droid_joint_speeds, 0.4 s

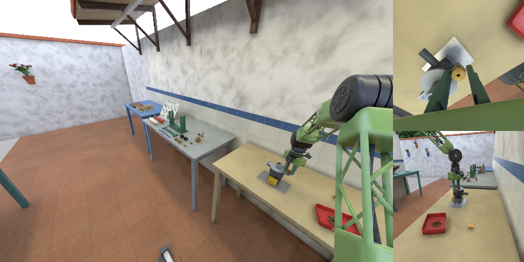R joints -8 40 95 0 45 -130, 890 123 130, 0 0 -100, -67 -74 0, 34. Torso joints 587. Base. Camera 16 247 740, 74 51 -43, 57 -82 0

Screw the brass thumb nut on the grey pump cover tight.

[0.00, 0.00, 0.00, 0.00, 0.01, -0.67, 0.67, 0.000, 0.000, 0.000, 0.000]
